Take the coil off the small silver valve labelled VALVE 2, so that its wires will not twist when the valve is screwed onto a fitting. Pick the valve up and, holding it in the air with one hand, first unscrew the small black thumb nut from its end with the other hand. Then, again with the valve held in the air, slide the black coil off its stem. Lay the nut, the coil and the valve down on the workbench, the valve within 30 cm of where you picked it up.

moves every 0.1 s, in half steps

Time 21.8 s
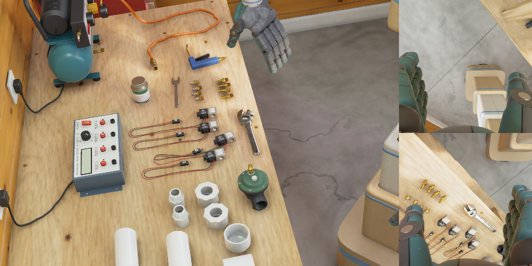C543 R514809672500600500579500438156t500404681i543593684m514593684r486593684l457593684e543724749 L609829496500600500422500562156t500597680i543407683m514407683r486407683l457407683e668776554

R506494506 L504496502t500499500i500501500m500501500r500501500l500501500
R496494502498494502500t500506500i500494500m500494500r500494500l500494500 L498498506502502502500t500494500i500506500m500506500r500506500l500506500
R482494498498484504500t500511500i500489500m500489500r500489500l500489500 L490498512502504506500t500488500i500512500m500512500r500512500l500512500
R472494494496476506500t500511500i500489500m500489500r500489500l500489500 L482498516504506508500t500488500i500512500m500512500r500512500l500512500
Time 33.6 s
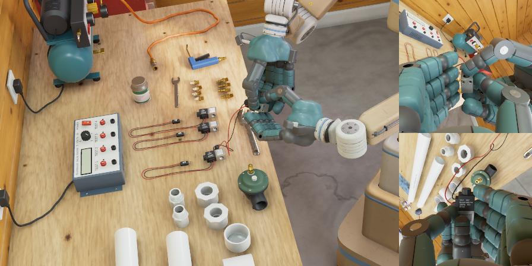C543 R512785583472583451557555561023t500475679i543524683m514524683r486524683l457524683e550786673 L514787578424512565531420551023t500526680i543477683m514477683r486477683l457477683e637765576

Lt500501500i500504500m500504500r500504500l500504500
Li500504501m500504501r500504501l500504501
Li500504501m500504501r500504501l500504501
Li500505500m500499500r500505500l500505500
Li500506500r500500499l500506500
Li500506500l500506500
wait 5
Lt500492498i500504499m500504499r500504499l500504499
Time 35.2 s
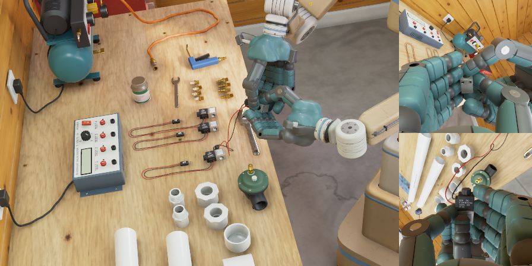C543 R513785583472583451557555561024t500474680i543523683m514523683r486523683l457523683e550786673 L514788578424512564531420551013t500524679i543485683m514485683r486484683l457485683e637765576

Lt500467483
Lt500465482m500518492r500518492
Lt500469485i500515494m500516493r500516493l500515494
Rt500510497i500495499m500496499r500494498l500496499 Lt500474489i500513495m500514495r500514495l500513495
Rt500501500i500501500m500501500r500501500l500501500 Lt500476490i500512495m500513495r500513495l500512495
Rt500499500 Lt500474489i500513495m500514495r500514495l500513495
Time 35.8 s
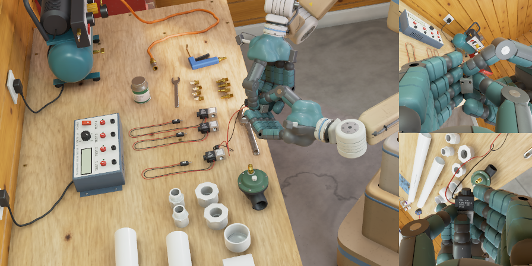C543 R513785583472583451557555561026t500473680i543524683m514524683r486524683l457524683e550786673 L514788578424512564531420551013t500524679i543484683m514485683r486484683l457485683e637765576

Rt500499500i500502500m500502500r500502500l500502500
Rt500498500i500502500m500502500r500502500l500502500 Lt500476490i500512495m500513495r500513495l500512495
Rt500497500i500502500m500503500r500503500l500502500
Rt500496500i500502500m500503500r500503500l500502500
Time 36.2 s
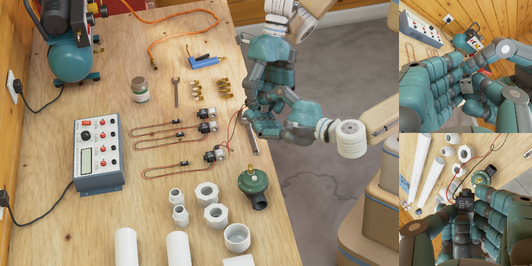C543 R512785583472583451557555561031t500471680i543527683m514527683r486527683l457527683e550786673 L514788578424512564531420551013t500524679i543485683m514485683r486485683l457485683e637765576

hold
Rm500501500r500501500
hold
R506488508t500500499
R508474522500498498500 L514494508502500502500
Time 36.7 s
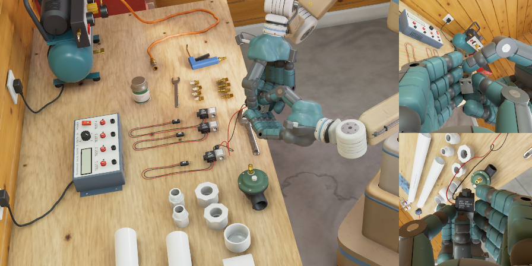C543 R513784584472583451557555561034t500468680i543528683m514528683r486528683l457528683e549786674 L514788578424512564531420551013t500523679i543485683m514485683r486485683l457485683e637765576

R506466536502496492500i500501500r500501500l500501500 L516494510506502502500
R502466548506492484500t500499500m500501500 L520498514510502502500
R498474552510488474500 L526498516514502502500
R496482552512488466500i500501500m500501500r500501500l500501500 L532502518518502502500
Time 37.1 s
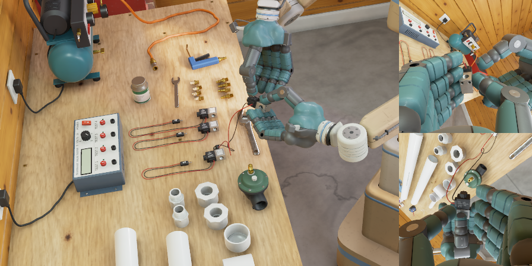C543 R513779593484587454560546566034t500469680i543529683m514529683r486529683l457529683e539776684 L516789580425506566533417545013t500523679i543485683m514485683r486485683l457485683e638767576

R498486544512488462500t500499501 L534500516520504504500
R498494532512488460500 L538502516522504504500
R498494524508488458500 L538498512522504504500
R500488522504490458500 L538498512522504506500
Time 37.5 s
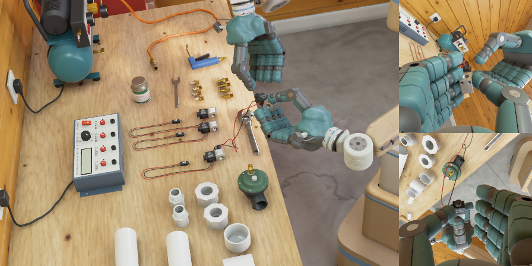C543 R512778601516591461564521574036t500467680i543529683m514529683r486529683l457529683e532765688 L521790582427494568536412530013t500523679i543485683m514485683r486485683l457485683e641771577

R500480522500492460500 L538496512522502506500t500475489i500513495m500514494r500514494l500513495
R504480520496494458500 L540496514522502506500t500477490i500512495m500513494l500512495
R512488510492494458500 L542494512522502506500
R520502496490496460500 L540494508520502506500
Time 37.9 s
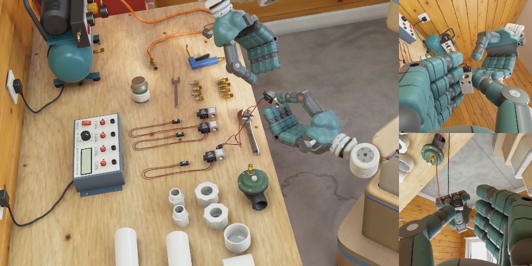C543 R513775604546580460563502577036t500467680i543529683m514529683r486529683l457529683e530760688 L527790583428479567540410515013t500523679i543485683m514485683r486485683l457485683e644777579

R524512486488498460500 L540496504520502506500
R522512486488500460500 L540494502522502508500
R518510488488502462500 L540496502520502508500
R514506490488504464500 L538494504518500508500
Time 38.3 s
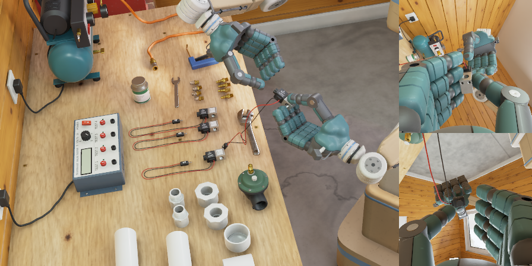C543 R517777601568558455561490578036t500467680i543529683m514529683r486529683l457529683e532764685 L534791582430466563545410501013t500523679i543485683m514485683r486485683l457485683e647781580

R512504492490504470500 L534494504516500506500
R510502494492502478500 L528492504512500506500
R508498496494502486500 L520492502508500504500
L514492504
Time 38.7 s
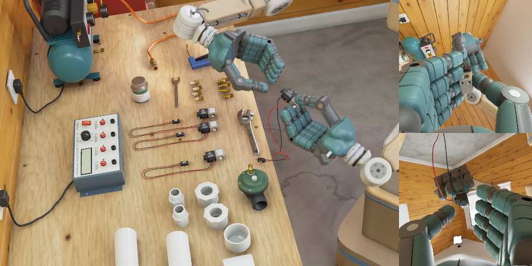C543 R518778599576542450560483578036t500467680i543529683m514529683r486529683l457529683e533766684 L538792581431457559548413492013t500523679i543485683m514485683r486485683l457485683e648783582

L512490506
R504496502
hold
hold
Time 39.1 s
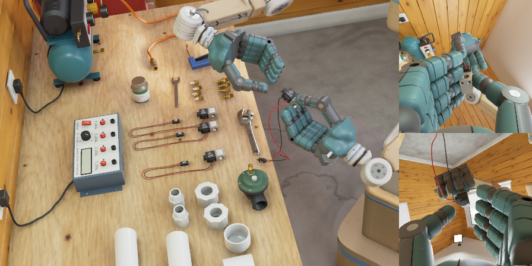C543 R518778599576541450560483578036t500467680i543529683m514529683r486529683l457529683e533766684 L538792582432457559548413492013t500523679i543485683m514485683r486485683l457485683e649784582

hold
hold
R508496500
hold
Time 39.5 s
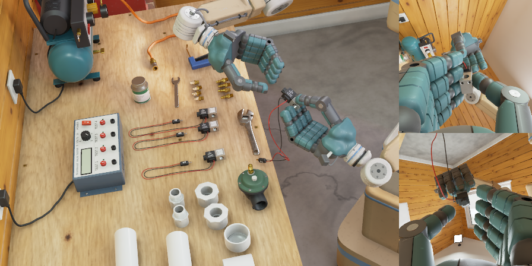C543 R518778599576542450561483578036t500467680i543529683m514529683r486529683l457529683e533766684 L538792582432457559548413492013t500523679i543485683m514485683r486485683l457485683e649784582

hold
R506494502
hold
R504496502502502498500t500502500i500498500m500498500r500498500l500498500
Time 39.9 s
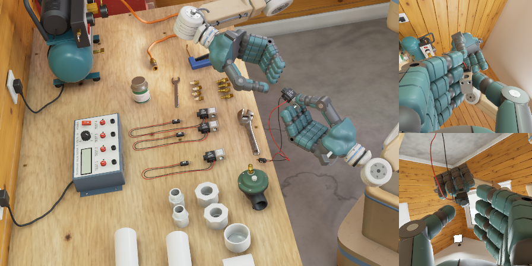C543 R519778599576542450561483578036t500467680i543529683m514529683r486529683l457529683e533767684 L538792582432457559548413492013t500523679i543485683m514485683r486485683l457485683e649784582

R506498500520514488500t500505500i500495500m500495500r500495500l500495500
R506500498540528474500t500505500 Lt500477491m500514494
R508500498554538464500t500505500i500496500m500496500r500496500l500496500
R508502498560544458500t500502499i500499500m500499500r500499500l500499500
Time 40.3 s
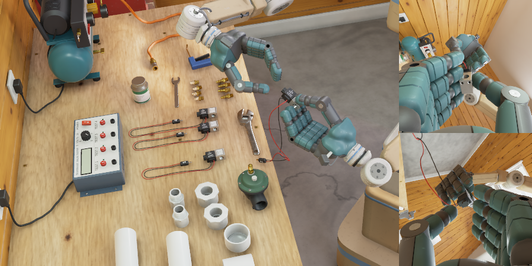C543 R519779598573542447568448552027t500472680i543524683m514524683r486524683l457524683e534768686 L538792582432457559548413492013t500523679i543485683m514485683r486485683l457485683e649784582

R508500496560546456500t500508497i500497499m500497499r500497499l500497499
R510500498560546454500t500501500i500500501m500500501r500500501l500500501
R510500498560544452500t500508498i500497499m500497499r500497499l500497499
R510500498558544450500t500514495i500494498m500494498r500494498l500494498
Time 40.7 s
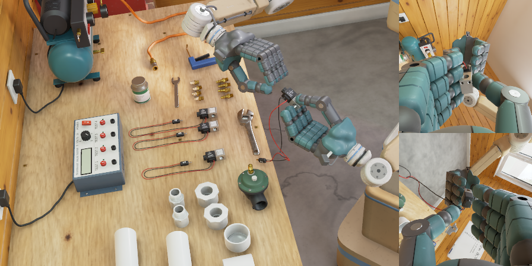C543 R520780597569543442551414497020t500477679i543523683m514523683r486523683l457523683e535770691 L538792582432457559548413492013t500523679i543485683m514485683r486485683l457485683e649784582

R512498496558546450500t500500501i500499500m500499500r500499500l500499500
R514500498558546448500t500504499i500497500m500497500r500497500l500497500
R514498500556546446500t500493503i500502501m500502501r500502501l500502501
R514498500554546446500
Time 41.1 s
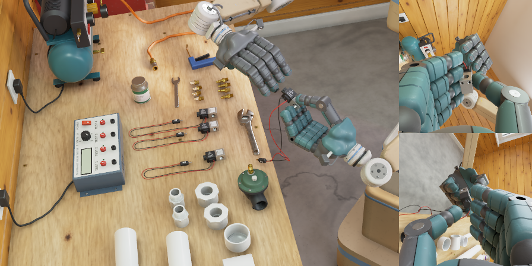C543 R522781597564543437506415448016t500479679i543520683m514520683r486520683l457520683e536772696 L538792582432457559548413492013t500523679i543485683m514485683r486485683l457485683e649784582

R514496498552544446500i500502501m500502501r500502501l500502501
R514496500550542446500
R514496500544536452500
R514496500536530460500
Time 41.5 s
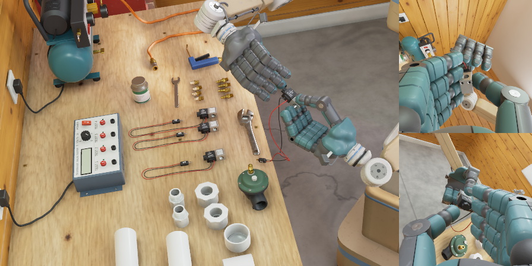C543 R524781596561543434460445427021t500476680i543522684m514522684r486522684l457522684e537774700 L538792582432457559548413492013t500523679i543485683m514485683r486485683l457485683e649784582

R510496500520518476500
hold
hold
R510502492492492508500t500502500i500497500m500497500r500497500l500497500 Lt500478492r500515494
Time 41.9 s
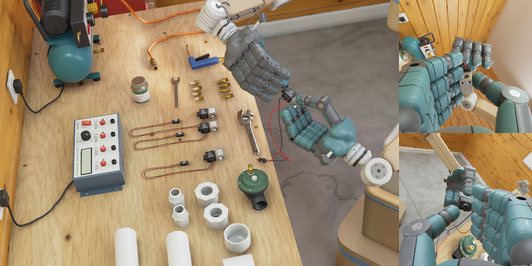C543 R525781596561542433453452426021t500475680i543522684m514522684r486522684l457522684e538774702 L538792582432457559548413492013t500523679i543485683m514485683r486485683l457485683e649784582

R516506486488488516500i500498500m500498500r500498500l500498500
R514504488490490512500t500509497i500496499m500496499r500496499l500496499
R508496496496496506500t500502500i500499500m500499500r500499500l500499500
Rt500508498i500496499m500496499r500496499l500496499
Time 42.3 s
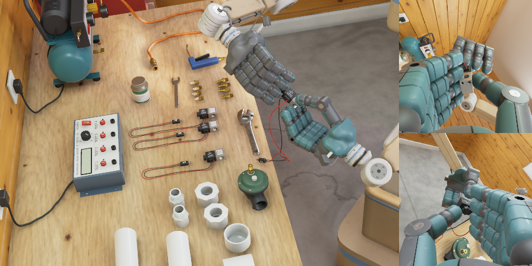C543 R527782594562543434461444427014t500479679i543519683m514519683r486519683l457519683e538776699 L538792581432457559548413492013t500524679i543485683m514485683r486485683l457485683e649784582

Rt500498501i500500501m500500501r500500501l500500501
Rt500500501i500498500m500498500r500498500l500498500
Rt500502501i500496500m500496500r500496500l500496500
Rt500500501i500495500m500495500r500495500l500495500
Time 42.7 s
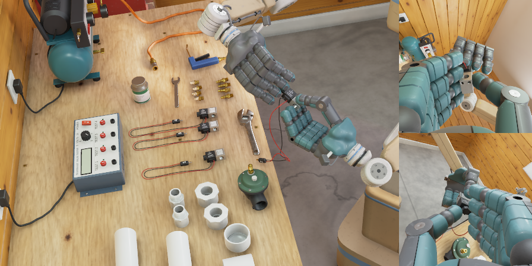C543 R526782594562543434461444427010t500481680i543516683m514516683r486516683l457516683e538776699 L538792582432457559548413492013t500524679i543485683m514485683r486485683l457485683e649784582

Rt500501500i500500499m500500499r500500499l500500499
Rt500502499i500501500m500501500r500501500l500501500
Rt500504499i500499500m500499500r500499500l500499500
Rt500504499i500498500m500498500r500498500l500498500
Rt500504499
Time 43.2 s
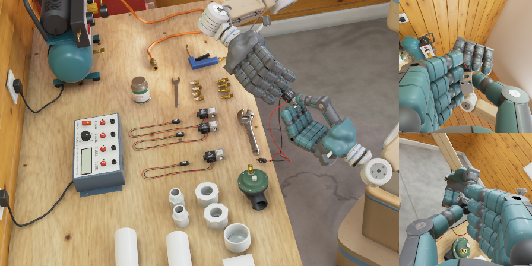C543 R526782594562543434461444427007t500482680i543515683m514515683r486515683l457515683e538776699 L538792581432457559548413492013t500524679i543485683m514485683r486485683l457485683e649784582

R504498500498498502500 Lt500474490i500513495m500516493r500516493l500513495
R504498500482488514500 Lt500471487i500515494m500518492r500518492l500515494
R504498500464474530500 Lt500467485i500517493m500519491r500520491l500517493
R502498500448462546500
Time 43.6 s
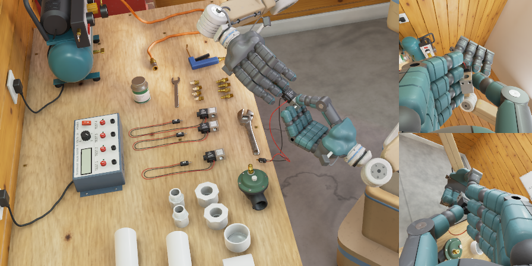C543 R526782594564541435475432432005t500483679i543514683m514514683r486514683l457514683e538776698 L538792581431457559548413492012t500524679i543486683m514486683r486486683l457486683e649784582

R502496498436452556500r500499500 Lt500469486i500515494m500518492r500518491l500515494
R502498496430450560500i500499500m500499500l500499500 Lt500474489i500513495m500516493r500516493l500513495
R502496496430448562500 Lt500478492i500511496m500514494r500514494l500511496
R504496498430448562500 Lt500476491i500512495r500515493l500512495
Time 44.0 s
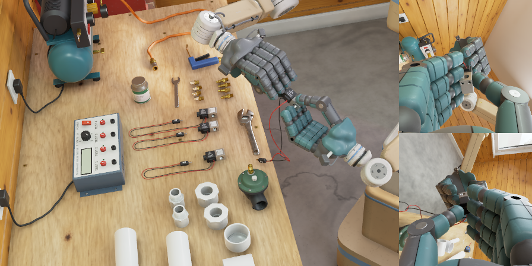C543 R526783594570539440529408475004t500484679i543513683m514513683r486513683l457513683e538775691 L538792581432457559548413492012t500524679i543486683m514486683r486486683l457486683e649784582

R504494496430448562500
R504494496430448562500 Lm500515493
R504494498430448562500 Lt500478492i500511496m500514494l500511496
R506492498430448562500 Lt500474490i500513495m500515493r500516493l500513495
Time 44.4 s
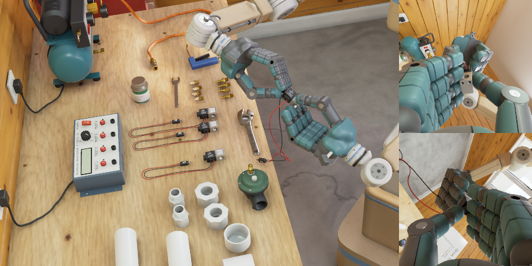C543 R525782593574542447565434539004t500484679i543513683m514513683r486513683l457513683e536772684 L538792581432457559548413492013t500524679i543486683m514486683r486486683l457486683e649784582

R506492498430448562500 Lt500478492i500511496m500514494r500514494l500511496
R508492498430448562500 Lt500476491i500512495m500515493r500515493l500512495
R508492498430448562500 Lt500472488i500514494m500516492r500517492l500514494
R506492500430448560500 Lt500476491i500512495m500514493r500515493l500512495
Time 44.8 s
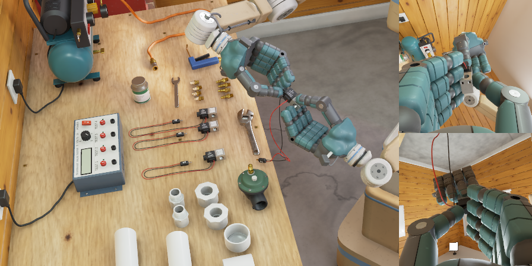C543 R526782593573549452556498583004t500484679i543513683m514513683r486513683l457513683e536770681 L538792582432457559548413492012t500524679i543486683m514486683r486486683l457486683e649784582

R506494502432448560500 Lt500474490i500513495m500515493r500516493l500513495
R508494502432450560500
R508494502430450560500 Lt500478492i500511496m500514494r500514494l500511496
R508494504430450560500 Lt500474490i500513495m500515493r500516493l500513495
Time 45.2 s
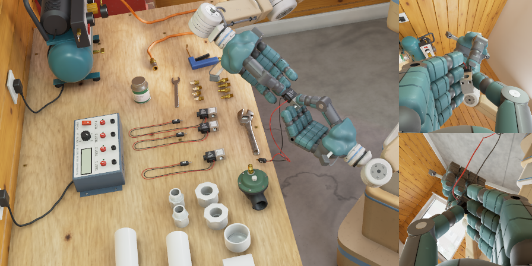C543 R526781593568556452508559580004t500484679i543513683m514513683r486513683l457513683e535770683 L538792581432457559548413492012t500524679i543486683m514486683r486486683l457486683e649784582

R508496504430448560500r500499500 Lt500470487i500514494m500517492r500518492l500514494
R508496504430448562500 Lt500474490i500512495m500515493r500516493l500512495
R508496502432450560500 L508490504t500478492i500511496m500514494r500514494l500511496
R506498504432450560500
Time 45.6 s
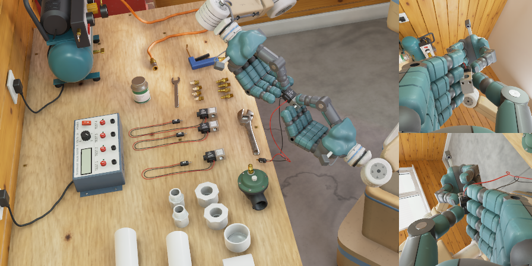C543 R527781593560559447451580533004t500484679i543513683m514513683r486513683l457513683e536772689 L538792582432457559548413492013t500524679i543486683m514486683r486486683l457486683e648783582

R506498504430448560500 Lt500476490i500512495r500515493l500512495
R506498504430448560500
R506498504430448560500 Lt500477492i500511496l500511496
R506500502430448560500
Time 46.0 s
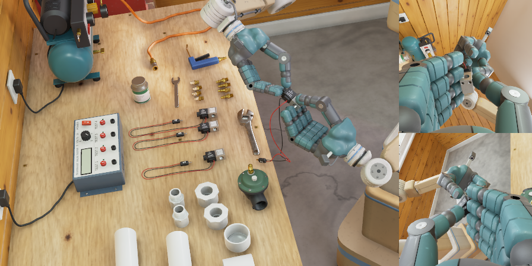C543 R527781594557556439419550469003t500484679i543513683m514513683r486513683l457513683e537773696 L538792581432457559548413492013t500524679i543486683m514486683r486486683l457486683e648783582

R504500502432450558500m500499500 Lt500476490i500512495l500512495
R504500502436454554500 Lt500472488i500513495m500516493r500517492l500513495
R504500502446460548500 Lt500468485i500515493m500518491r500518491l500515493
R504498500468476528500t500502500 Lt500467484i500516493r500519490l500516493
